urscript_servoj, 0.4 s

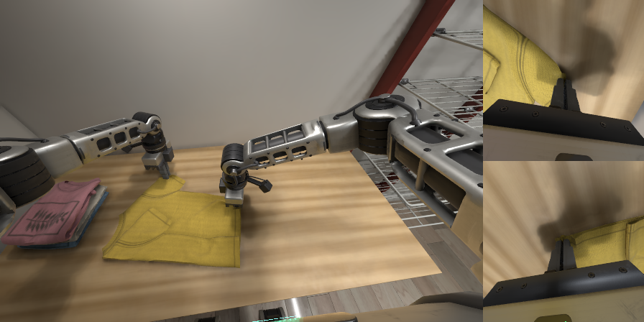R joints 79 14 -112 92 -103 66 2, 389 -19 835, 0 0 -100, -99 17 0, 2. L joints 69 26 -89 53 -97 81 107, 526 230 834, -15 3 -99, 97 -17 -16, 3. Torso joints 476. Base. Head -6 49. Camera 118 -8 1346, 66 -7 -75, -10 -99 0
servoj([1.3725, 0.2438, -1.9550, 1.5996, -1.7920, 1.1499, 0.0403]) # right
rq_move(249) # right
servoj([1.2089, 0.4556, -1.5578, 0.9173, -1.6961, 1.4086, 1.8760]) # left
rq_move(247) # left
set_torso([0.476])
set_base([0.000, 0.000, 0.0000])
set_head([-0.1007, 0.8491])

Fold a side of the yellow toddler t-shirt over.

servoj([1.3933, 0.2421, -1.9679, 1.6499, -1.8420, 1.1609, 0.1091]) # right
rq_move(245) # right
servoj([1.2330, 0.5337, -1.5539, 1.0691, -1.7158, 1.4025, 1.9506]) # left
rq_move(244) # left
set_head([-0.0978, 0.8488])
